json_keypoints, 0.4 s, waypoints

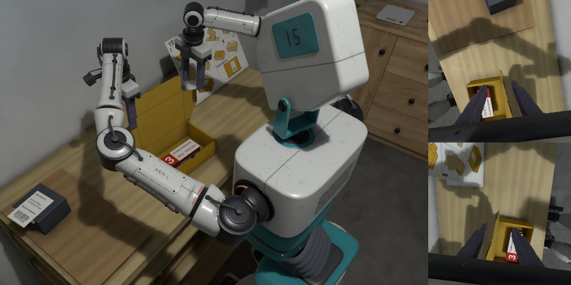R 573 -142 257, 8 0 -100, -100 0 -8, 60. L 575 151 257, 6 1 -100, 100 -1 6, 60. Base. Camera -229 599 1025, 49 -52 -70, -73 -69 0
{"right": {"points": [563.6, -141.9, 376.9, 612.4, -142.3, 260.3, 532.9, -142.5, 254.3]}, "left": {"points": [568.7, 150.5, 377.0, 615.4, 150.7, 259.5, 535.5, 151.8, 255.0]}, "base": [0.0, 0.0, 0.000]}

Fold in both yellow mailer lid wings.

{"right": {"points": [573.7, -144.7, 354.0, 604.5, -144.5, 235.4, 554.7, -144.8, 232.9]}, "left": {"points": [577.7, 148.5, 354.2, 607.2, 149.3, 235.2, 557.1, 150.1, 233.3]}, "base": [0.1, 0.0, 0.000]}
